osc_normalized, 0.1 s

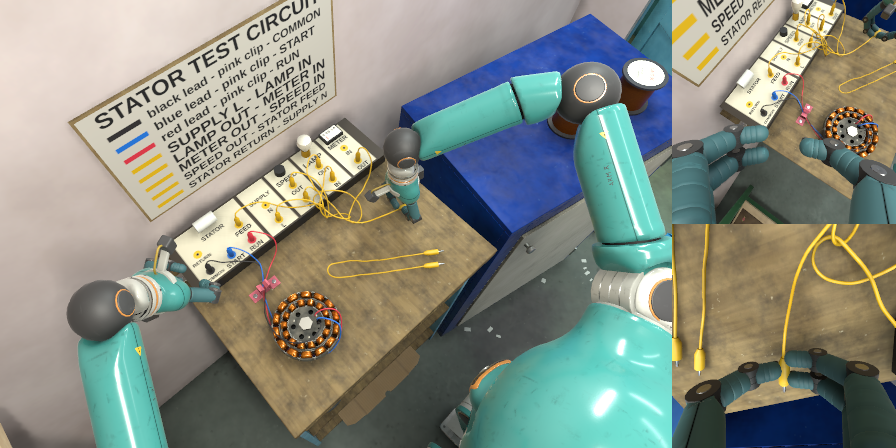R 514 -219 35, -5 -9 -99, 94 -34 -2, 3, tips 0 -11 129, 12 9 130, -12 10 131. L 637 214 216, 23 -46 -86, -92 -39 -4, 29, tips 0 24 130, 12 -23 131, -12 -22 131. Base. Camera 253 241 942, 34 -32 -88, -73 -68 -3

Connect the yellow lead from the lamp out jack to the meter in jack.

[0.002, -0.003, 0.020, 0.023, -0.017, 0.000, 1.00, 0.000, 0.000, 0.000, 0.000, 0.000, 0.000, 0.000, 0.000, 0.000, 0.000, 0.000, 0.000, 0.000, 0.000, 0.000, 0.53, 0.000, 0.000, 0.000, 0.000, 0.000, 0.000, 0.000, 0.000, 0.000, 0.000, 0.000, 0.000]
